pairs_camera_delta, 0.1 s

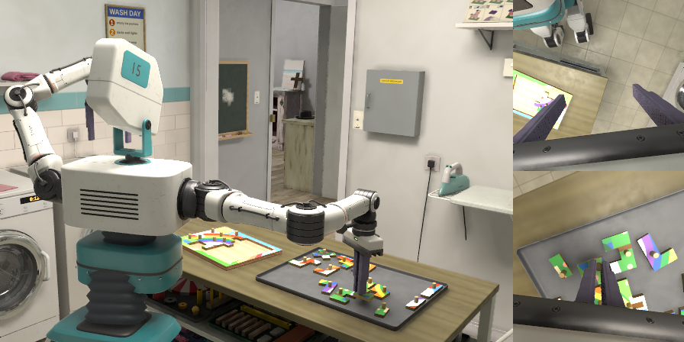R 295 334 1537, -2 98 21, -39 -20 90, 10. L -500 -113 1836, -2 98 21, -97 -7 25, 128. Base. Camera 697, 2 -98 -21

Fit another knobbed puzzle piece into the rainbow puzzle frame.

R: position x=-22 y=-33 z=+13 rotation rx=-0.1 ry=+4.4 rz=+1.0 grip=-9 | L: position x=+0 y=+0 z=+0 | base forward=+0 left=+0 turn_left=+0.0
